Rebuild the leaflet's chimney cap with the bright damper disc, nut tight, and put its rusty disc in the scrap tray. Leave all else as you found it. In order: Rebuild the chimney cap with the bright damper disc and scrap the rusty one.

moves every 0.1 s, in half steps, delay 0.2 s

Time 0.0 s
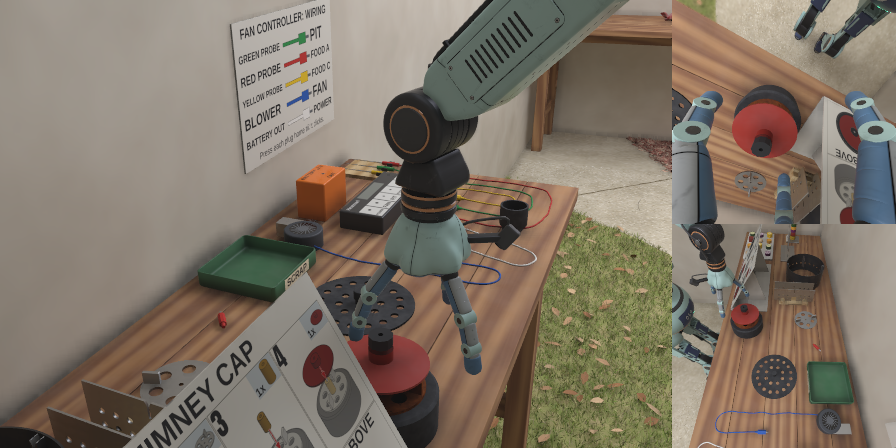C525 R524615411500600500453500412142t500418647i571541647m429541647e575497366

hold
R500490500
R500476500
R500468500
R500468500
R500476500
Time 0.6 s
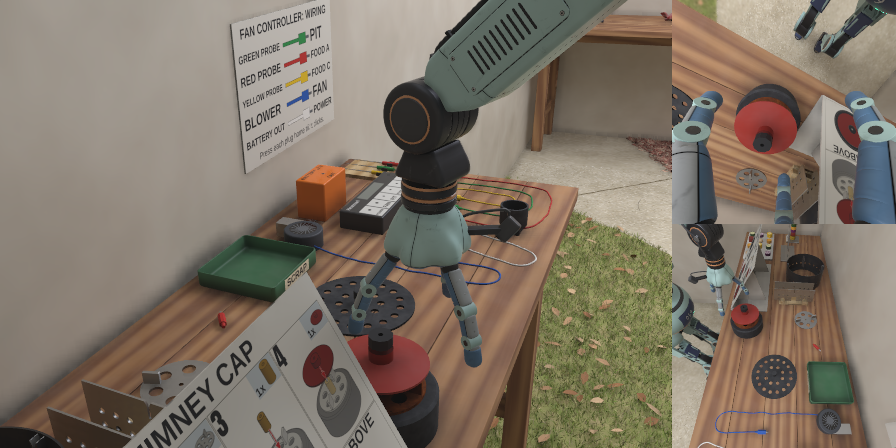C525 R524609411500600500453500412142t500418647i571541647m429541647e577497364

R500488500
hold
hold
hold
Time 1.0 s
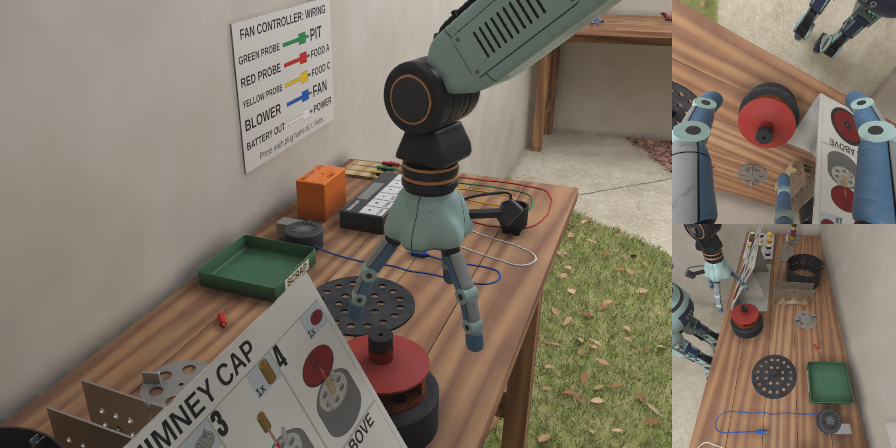C525 R524607411500600500453500412142t500418647i571541647m429541647e579496363

B501498500
B502494500
B503489500
B504485500
B505481500
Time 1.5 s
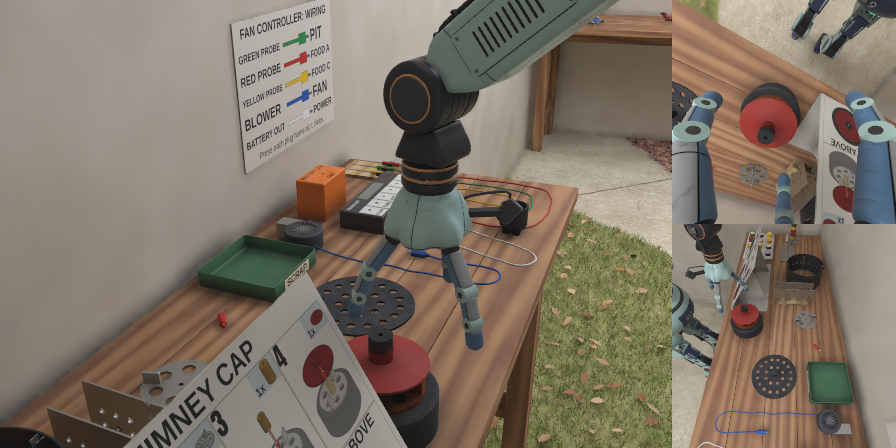C525 R524607413500600500453500412142t500418647i571541647m429541647e579496366

B506477500
B507474500
B508472500
B509469500
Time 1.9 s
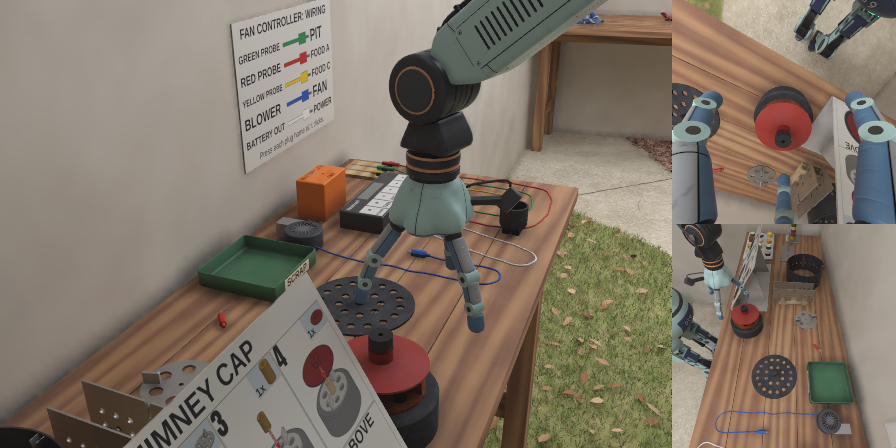C525 R526607423500600500453500412142t500418647i571541647m429541647e581496375

B510466499
B510465499
B510464500
B511462500
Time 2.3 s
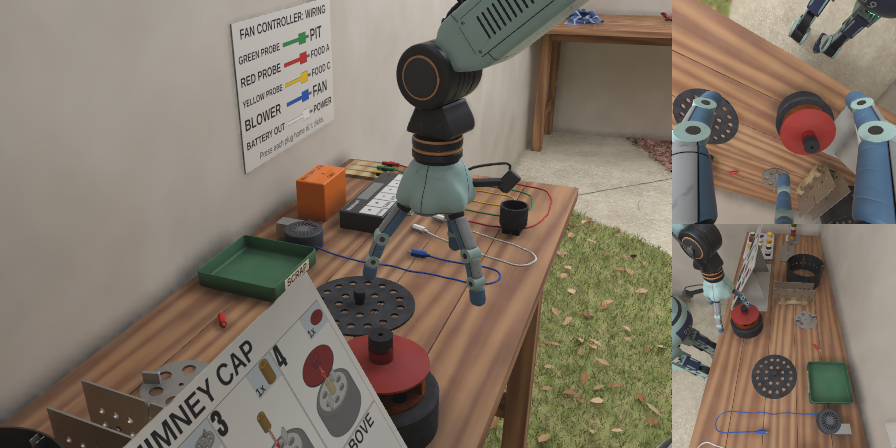C525 R530607438500600500453500412142t500418647i571541647m429541647e584496390

B511462500
B511462500
B510463500
B510464500
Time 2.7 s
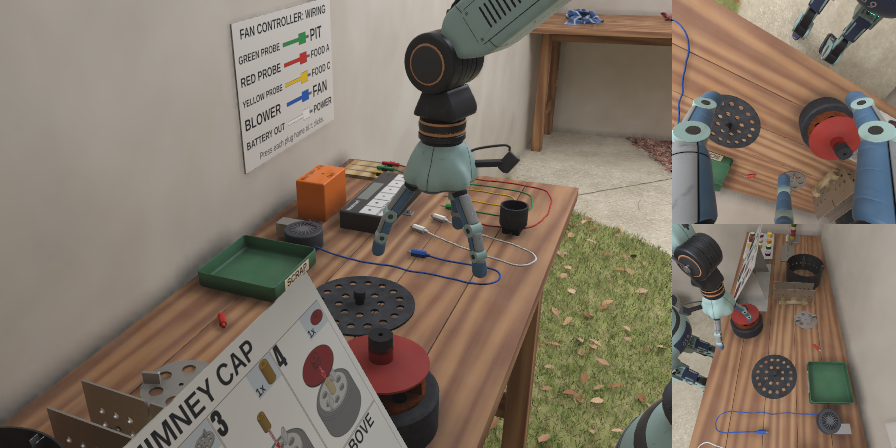C525 R533607455500600500453500412142t500418647i571541647m429541647e588496407

B510464500
B509467500
B509469499
B508472499
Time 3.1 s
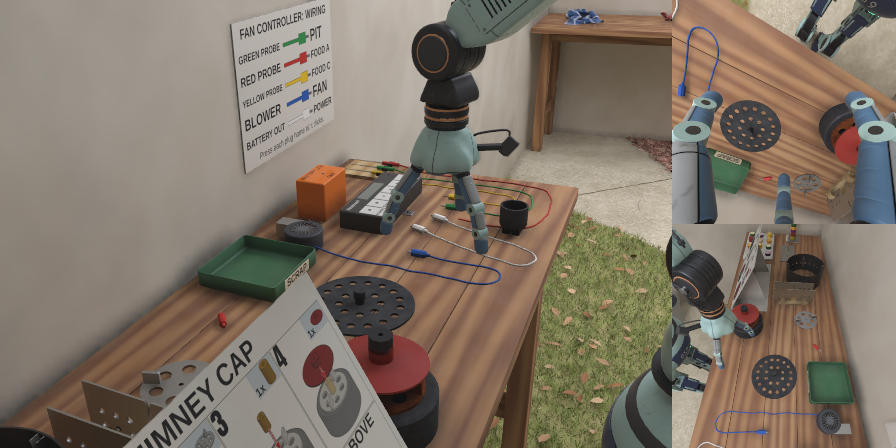C525 R537607470500600500453500412142t500418647i571541647m429541647e592496422

B507475500
B506478500
B505482500
B504486500
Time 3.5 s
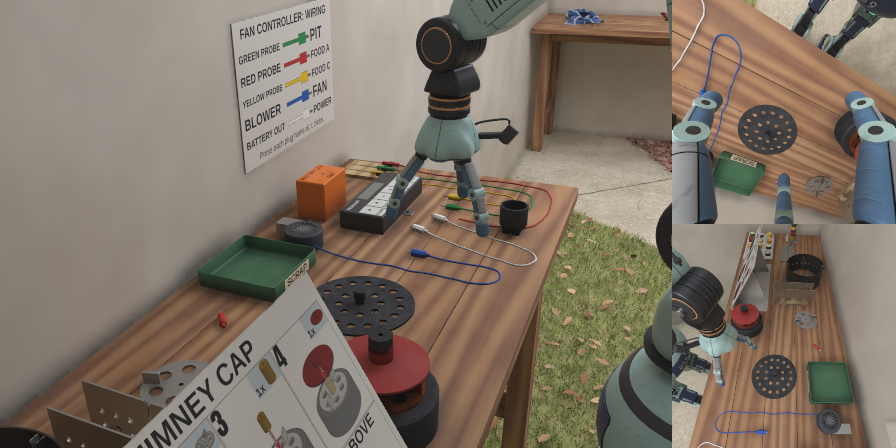C525 R540607483500600500453500412142t500418647i571541647m429541647e594496434

B503490500
B502494500
hold
hold
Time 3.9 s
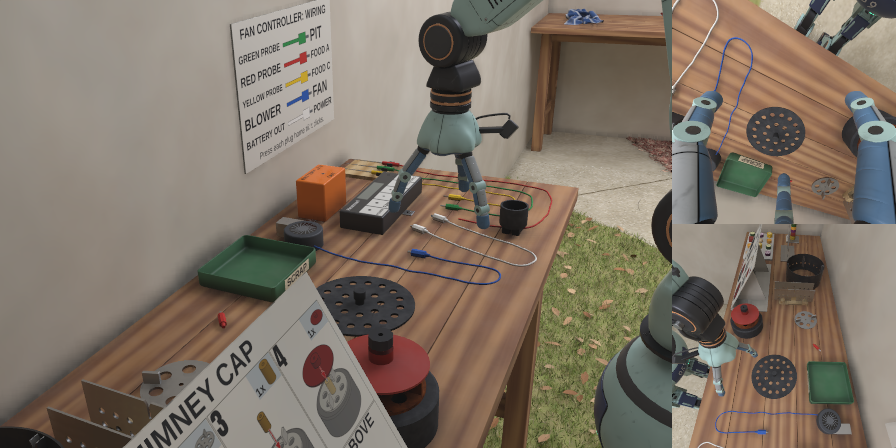C525 R541607487500600499453500412142t500418647i571541647m429541647e595496438

hold
E503512
E510539
E518571
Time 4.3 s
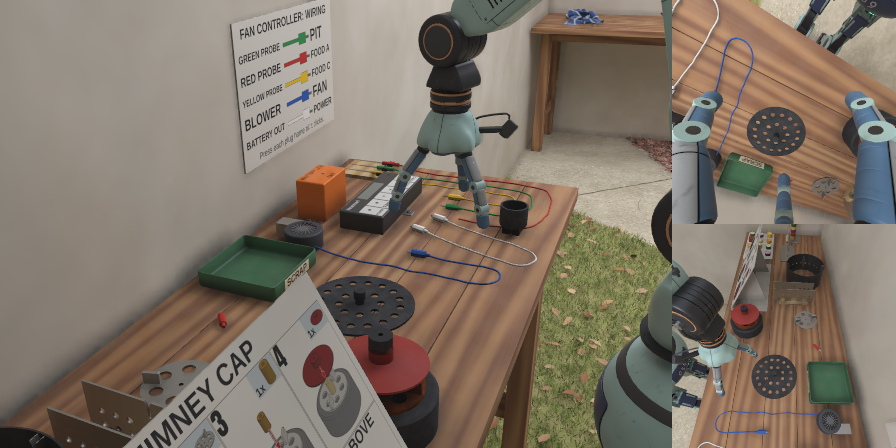C525 R541607486500600500453500412142t500418647i571541647m429541647e595496438

E524593
E525596
E520576
hold
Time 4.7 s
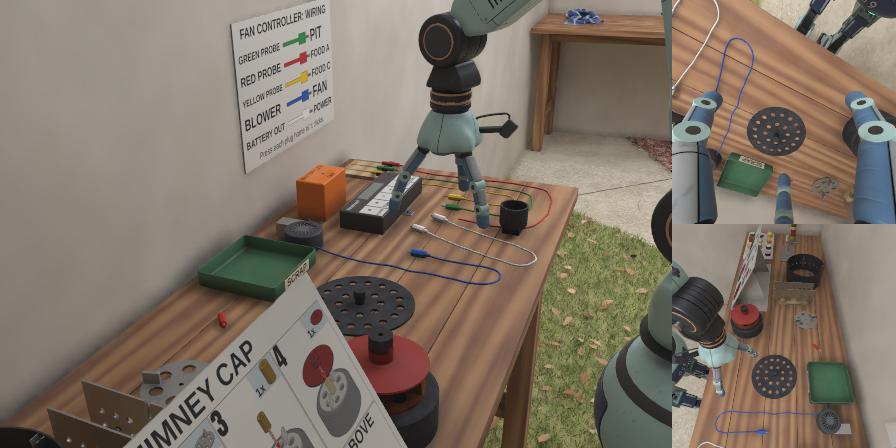C525 R541607486500600500453500412142t500418647i571541647m429541647e595496438

hold
hold
hold
hold
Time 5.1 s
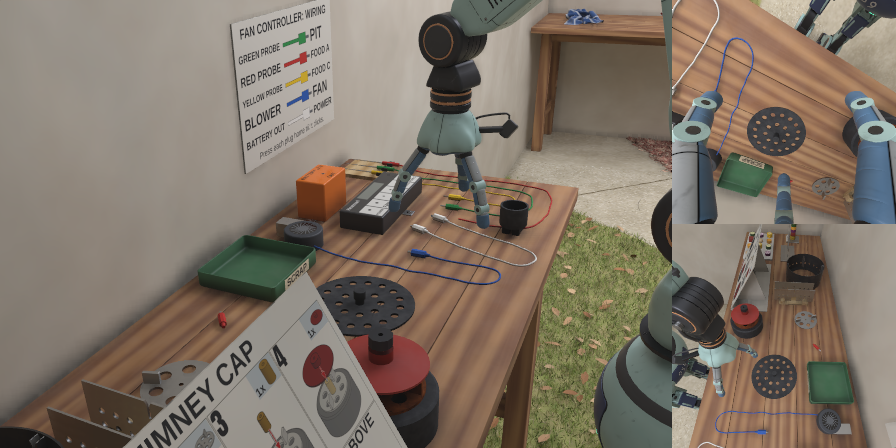C525 R541607486500600500453500412142t500418647i571541647m429541647e595496438

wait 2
R490500478500504500500t500511500i491495500m509495500
R478498452501506502500t500512500i490494500m510494500
R466498427501510502500t500511500i491495500m509495500
R458498408500512500500t500507499i491495499m509495499
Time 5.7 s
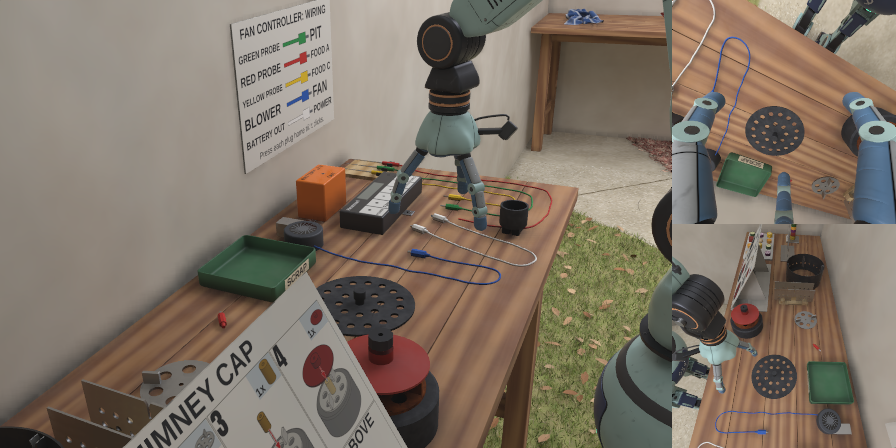C525 R538607480500600500450500413127t500429647i562536647m438536647e596496437

R452498400500514500500t500506500i491495500m509495500
R452498400498514501500t500505500i491495500m509495500
R451498398497514502500t500506500i490494500m510494500
R451496398497514502500t500507500i490494500m510494500
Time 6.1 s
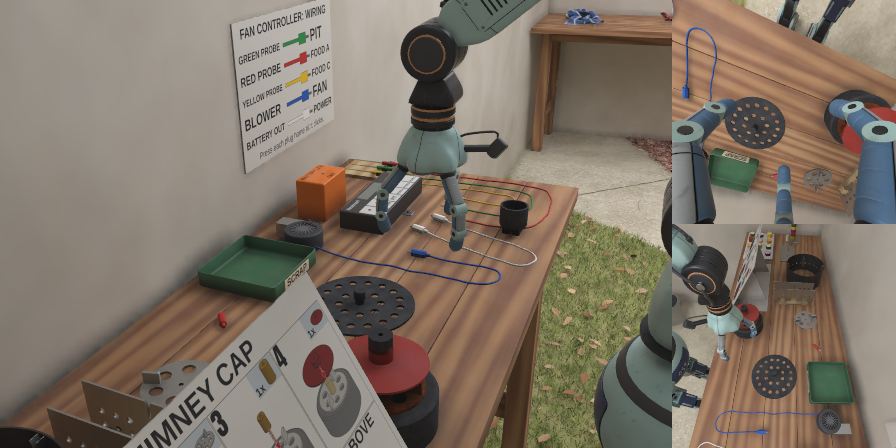C525 R529606461500600501442501418109t500435647i553531647m447531647e598496435

R452496400497514499500t500508500i490494500m510494500
R451498398497514499500t500508500i490494500m510494500
R450498396498512501500t500508500i490494500m510494500
R453498401497512502500t500508500i490494500m511494500
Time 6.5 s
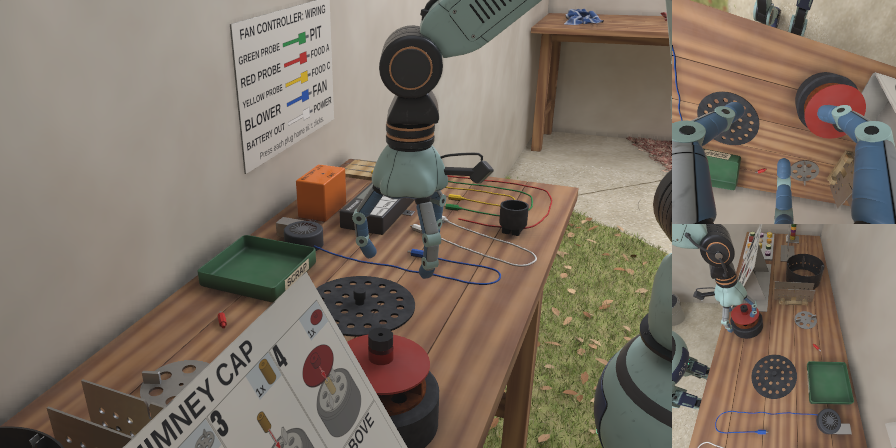C525 R519606439501600501434501425085t500445647i541524647m459524647e593496434

R462498417496512501500t500508500i489494500m511494500
R472500440497508499500t500511500i489494500m511494500
R484500469498504501500t500512500i495497500m505497500
Rt500512500i495497500m504497500
